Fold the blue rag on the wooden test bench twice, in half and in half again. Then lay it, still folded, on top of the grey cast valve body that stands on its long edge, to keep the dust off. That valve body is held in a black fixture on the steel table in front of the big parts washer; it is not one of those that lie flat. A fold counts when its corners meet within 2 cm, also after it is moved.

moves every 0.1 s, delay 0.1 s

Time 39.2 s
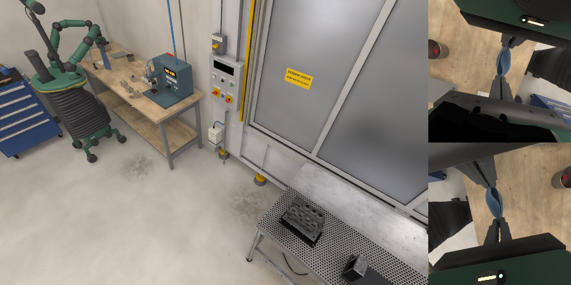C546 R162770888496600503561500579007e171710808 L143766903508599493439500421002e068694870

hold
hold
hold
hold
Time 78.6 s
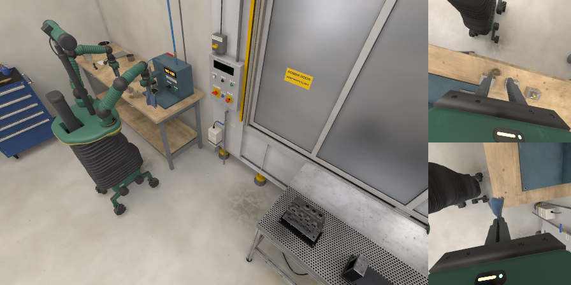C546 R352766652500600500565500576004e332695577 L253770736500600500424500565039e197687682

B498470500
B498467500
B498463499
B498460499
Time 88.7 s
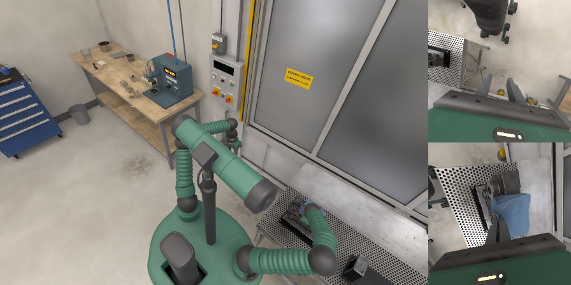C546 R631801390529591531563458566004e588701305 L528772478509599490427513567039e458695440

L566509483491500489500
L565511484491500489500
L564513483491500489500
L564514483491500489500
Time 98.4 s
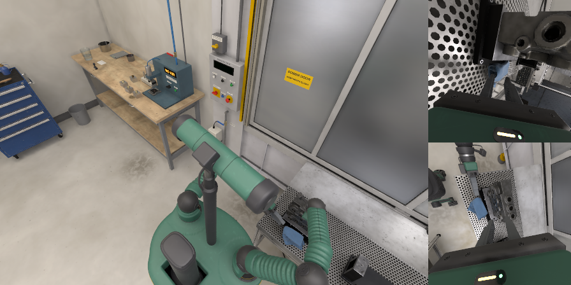C546 R622772380529591531563458566029e571692290 L605844397564547439534412468026e499766454

L500499499500500500500
hold
hold
L500502498
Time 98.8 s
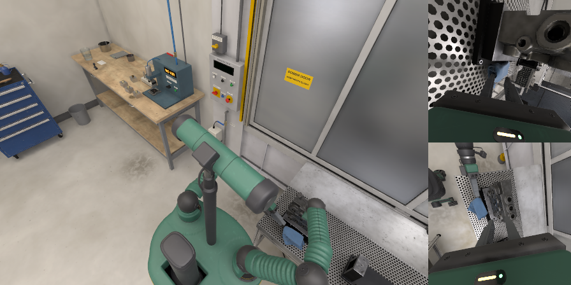C546 R622772381529591531563458566029e571692290 L606844397564547439535412468026e500766454

L502505496
L505507492
L507506491
L508505491
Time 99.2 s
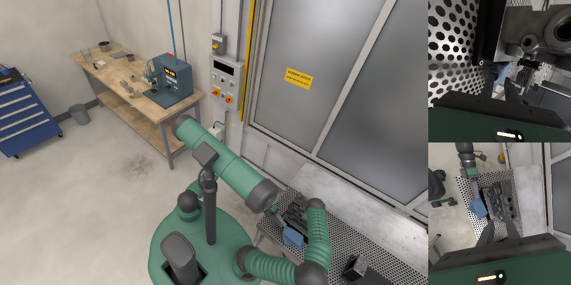C546 R622772381529591531563458566029e571692290 L608847395564547439535412468026e502768452

L508505491
L506504493
L504502494
L502501497
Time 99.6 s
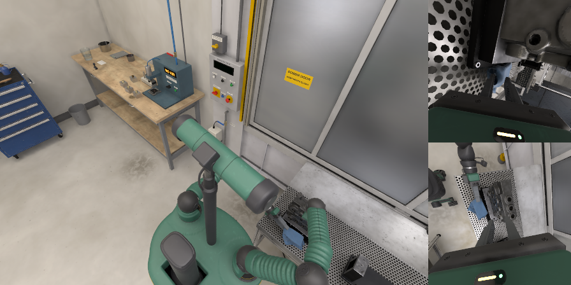C546 R622772380529591531563458566029e571692290 L612849392564547439535412468026e506771449

hold
hold
hold
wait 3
Le502497499
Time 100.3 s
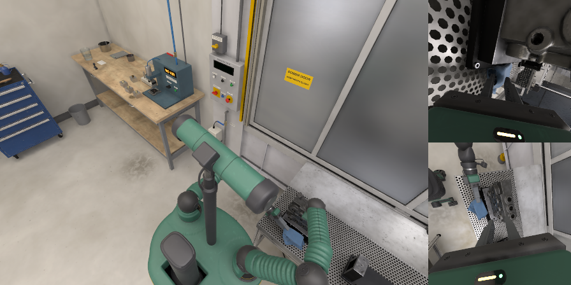C546 R622772381529591531563458566029e571692290 L612850391564547439535412468026e506772448

L498498500500500499474e505495498
L499498500e504496498
Le503499498
L499499499
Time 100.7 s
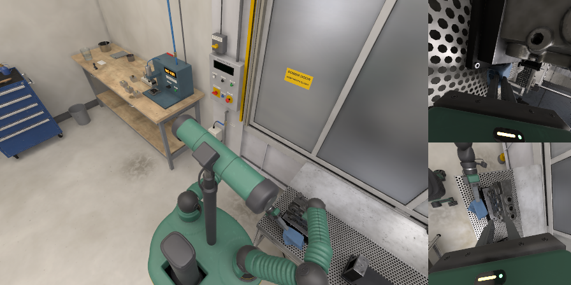C546 R622772380529591531563458566029e571692290 L612850391564547439534412468005e507770448

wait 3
L499498500
hold
L500499499
L500498499
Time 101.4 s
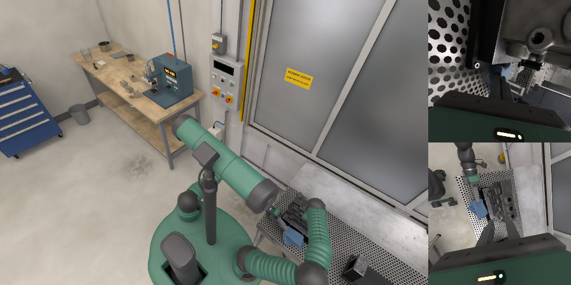C546 R622772381529591531563458566029e571692290 L612850391564547439534412468003e508770447

L499491499502502495500
L497483499505504490500
L496474499508507484500
L496467498511508480500
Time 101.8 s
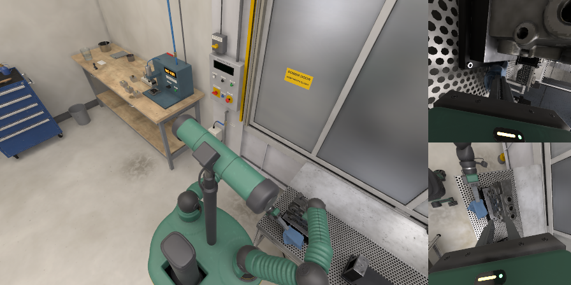C546 R622772380529591531563458566029e571692290 L612846390566544439524411462003e506771449

L495464498512508477500
L494464498512507477500
L494465498513507477500
L494467498513506477500
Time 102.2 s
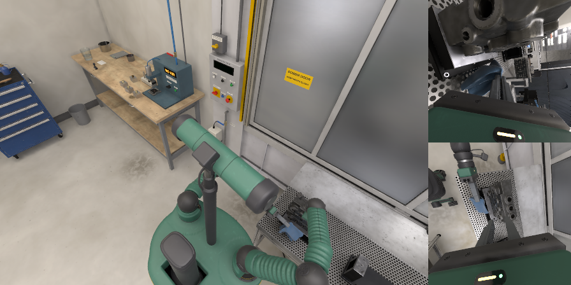C546 R622772381529591531563458566029e571692290 L611831389572534439491417444003e497773454

L495468499513505477500
L495468498514504477500
L494469498514503477500
L494470499514503477500
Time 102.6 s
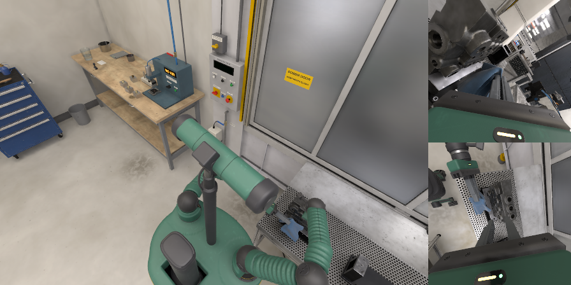C546 R622772381529591531563458566029e571692290 L609818389577522440463439430003e488777456

L495471499515502477500
L495472499516501477500
L495473499516500477500
L496473499515500478500
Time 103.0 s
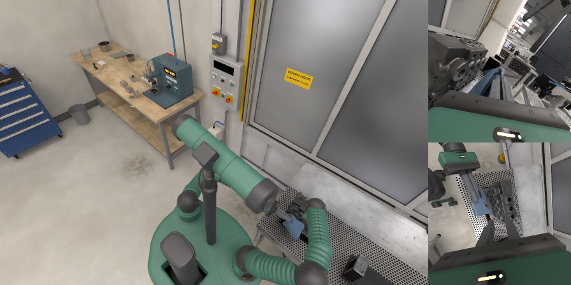C546 R622772381529591531563458566029e571692290 L607807388581510442446472420003e481784456

L497474499512499481500
L497476499507498485500
L498482500503498490500
L498488500500499495500
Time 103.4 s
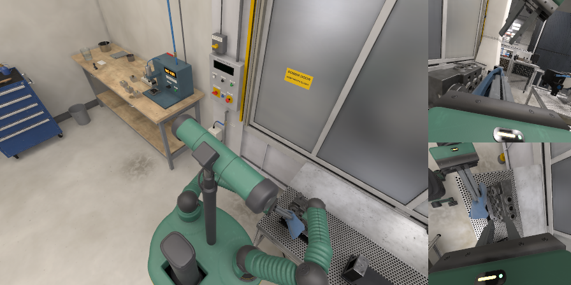C546 R622772381529591531563458566029e571692290 L606797388583499444444499417003e477791454

hold
hold
hold
hold
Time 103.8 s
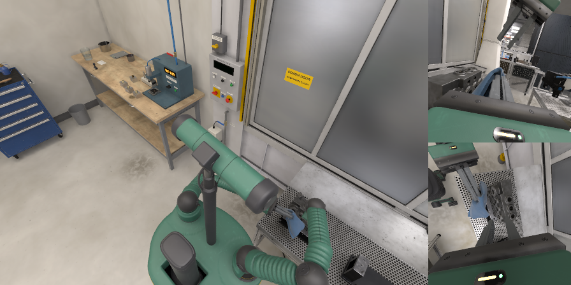C546 R622772381529591531563458566029e571692290 L606795388583497445445500417003e476793453

hold
L498498499
hold
hold
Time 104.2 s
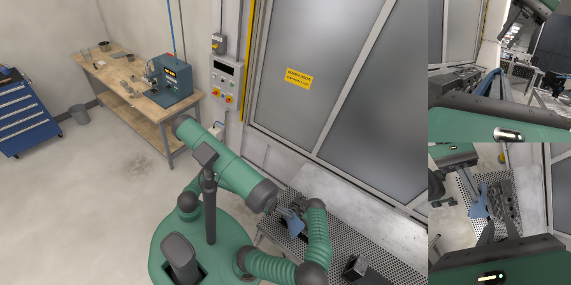C546 R622772381529591531563458566029e571692290 L606795388583497445445500417003e476793453

L498499500
hold
hold
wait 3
L498495499503500505500
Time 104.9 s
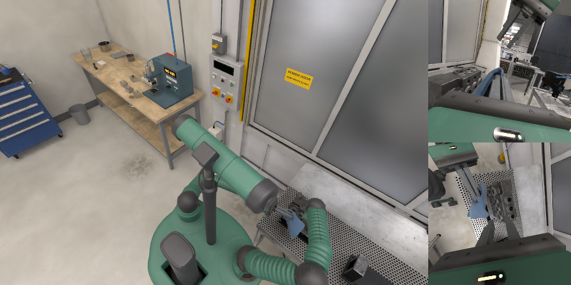C546 R622772381529591531563458566029e571692290 L606795388583497445445500417003e476793453

L498492498507500510500
L497490497511500515500
L497490496514500518500
L497489495515500521500
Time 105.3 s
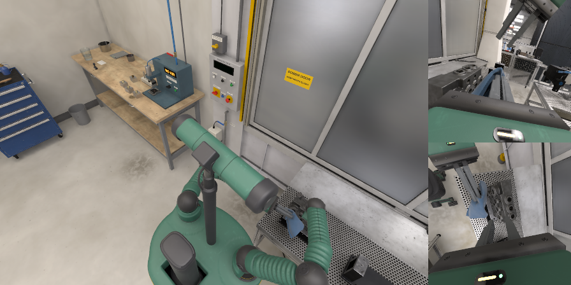C546 R622772381529591531563458566029e571692290 L606793387583512445445500417003e481772461

L497488495515500521500
L497488496516500521500
L497488496516501522500
L497486497515500520500
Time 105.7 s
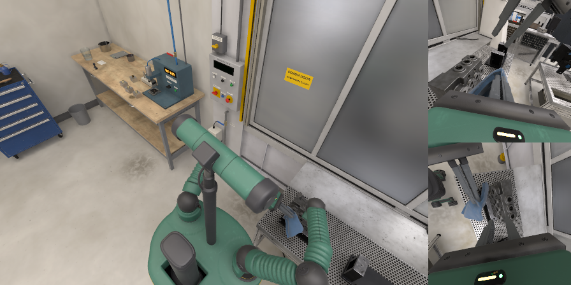C546 R622772381529591531563458566029e571692290 L605790385573547451445499417003e493722452

L498486498512499515500
L498490500508500509500
L498494501
L498498502501500501500
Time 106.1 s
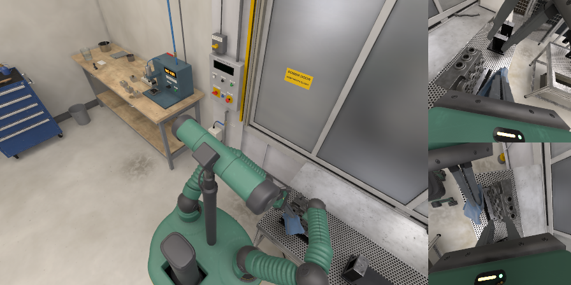C546 R622772380529591531563458566029e571692290 L605786384560570461445500417003e498697427

L498499502
hold
hold
hold
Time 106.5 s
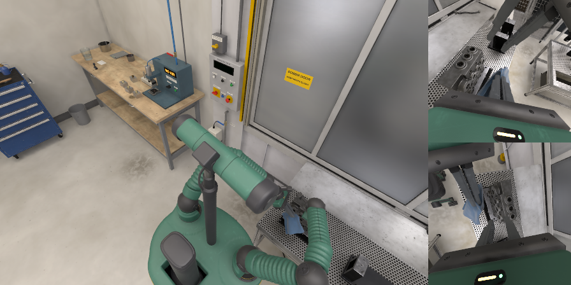C546 R622772381529591531563458566029e571692290 L604785384559571461445500416003e498696426

hold
hold
hold
hold
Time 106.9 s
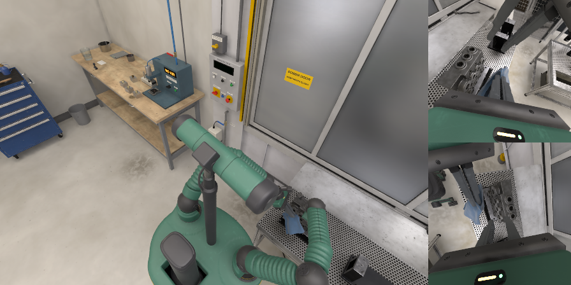C546 R622772380529591531563458566029e571692290 L604785384559571461445500417003e499696426

hold
hold
hold
hold
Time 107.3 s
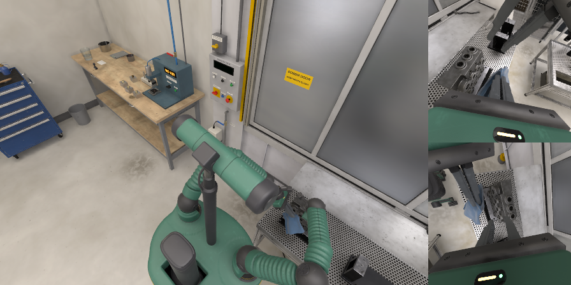C546 R622772380529591531563458566029e571692290 L604785384559571461445500417003e499696426

hold
hold
hold
hold
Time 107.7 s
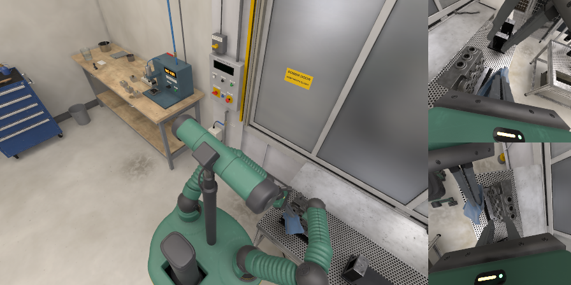C546 R622772381529591531563458566029e571692290 L604785384559571461445500417003e499696426

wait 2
R499498499500500500528 L499498499
R502497493501501505500 L503497496500502500500
R506496486503503511500 L508495492500504500500
R510496478505505517500 L515493487500506500500
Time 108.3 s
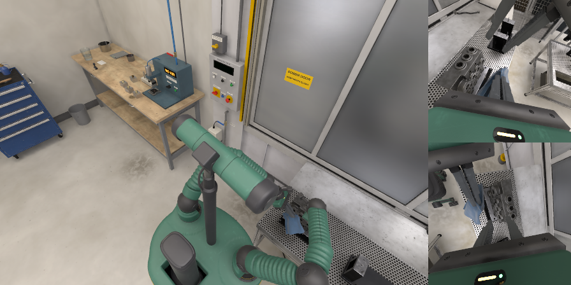C546 R622771379526591531564459565042e572693289 L605785384558571460444500417003e499697426

R514496471506506522500 L520492483500508500500
R515496469506506525500 L521492482500509499500
R514496469506506525500 L521491482500509499500
R514497470506506525500 L520491483500508499500
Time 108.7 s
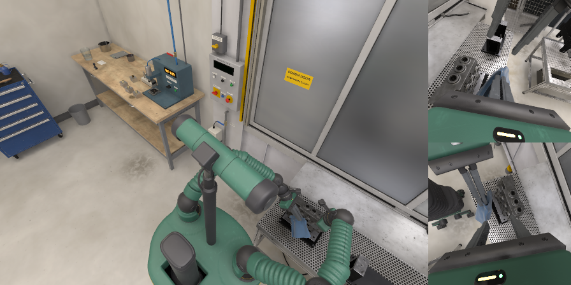C546 R628770369501593537579477557057e580705281 L613783377554571454435500424003e507701424

R513498471507506525500 L519490483500508499500
R512503473506506524500 L519490483500508499500
R511508475505505522500 L518491484500508500500
R507511484504504517500 L513494488500506500500
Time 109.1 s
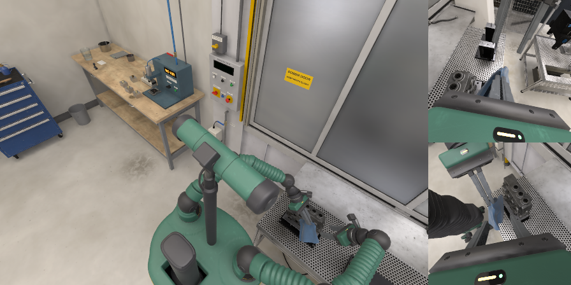C546 R635770356472584546587503549057e590718281 L623779370548571448426500432003e516708420

R501510493503503511500 L508496493500504499500
R497505499501501505500 L502496497
L498496499
R497498501
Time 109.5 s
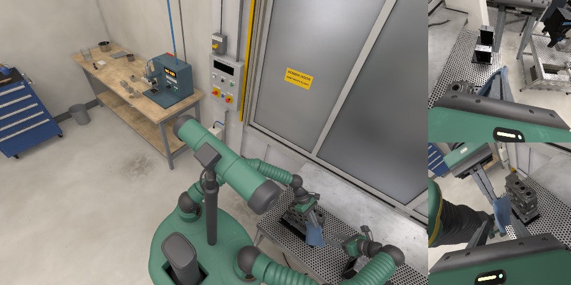C546 R638775352458575551587517546057e595726283 L628778367544571445422500437003e521713417

hold
hold
hold
hold
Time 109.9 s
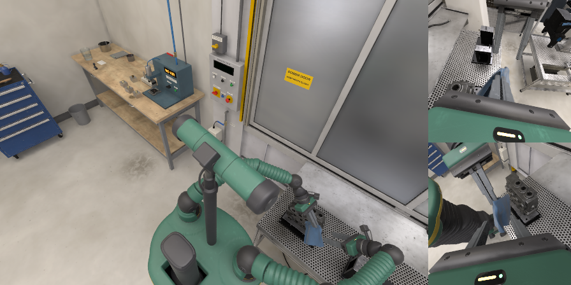C546 R637775352459575551587517546057e595726283 L627778367545571445422501437003e521713417

hold
hold
hold
hold
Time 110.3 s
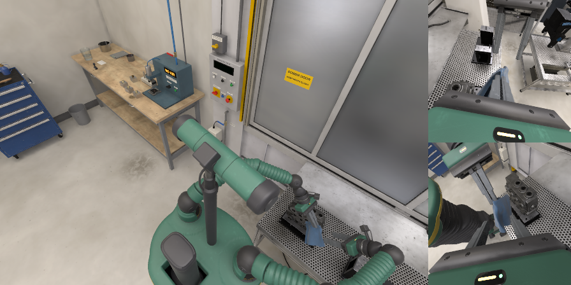C546 R638775352459575551587517546057e595726283 L627778367545571445422500437003e521713417

hold
L498498500500501500500
hold
hold
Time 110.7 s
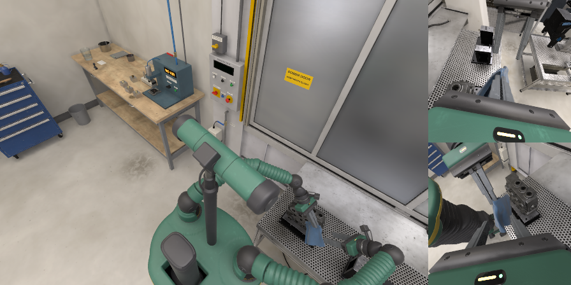C546 R638775352459575551587517546057e595726283 L627778367544571445422500438003e521713417

hold
hold
hold
hold
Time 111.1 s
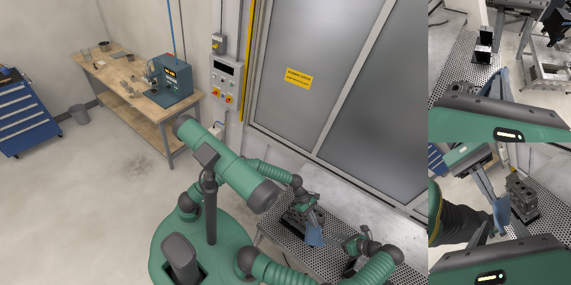C546 R638775352459575551587517546057e595726283 L627778367544571445422500438003e521713417

hold
hold
hold
hold
